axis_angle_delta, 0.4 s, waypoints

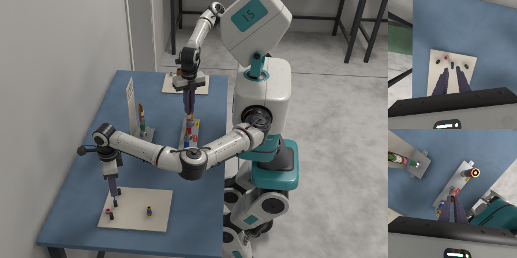R 338 5 1016, 0 0 -100, -84 -55 0, 11. L 532 447 939, 0 0 -100, 41 -91 0, 24. Base. Camera 78 1370 2008, 13 -77 -62, -98 -18 1

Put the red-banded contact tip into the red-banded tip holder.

right position: 0.0 0.0 -0.3; rotation: 0.00 0.00 -1.00 49.3; gripper: 0.0
left position: 0.0 0.0 -0.1
base: 0.0 0.0 0.0
